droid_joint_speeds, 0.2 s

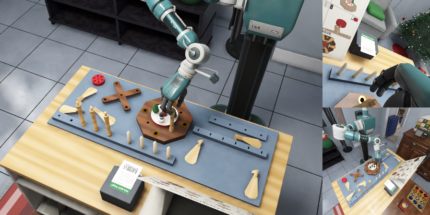R joints 115 49 -124 118 57 -74 100, 543 -197 987, 1 -3 -100, 90 -43 3, 32, tips 15 23 124, 24 70 125, 6 70 126, -10 40 66, -21 39 59. Torso joints 700. Base. Camera 1282 65 1948, -58 -25 -78, -40 92 1

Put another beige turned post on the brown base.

[0.19, 0.25, 0.02, -0.09, 0.15, 0.06, -0.43, 0.66, 0.000, 0.000, 0.000, 0.000, 0.000, 0.000, 0.000, 0.000, 0.000, 0.000, 0.000, 0.000, 0.000, 0.000, 0.000, 0.000, 0.000, 0.000, 0.00]
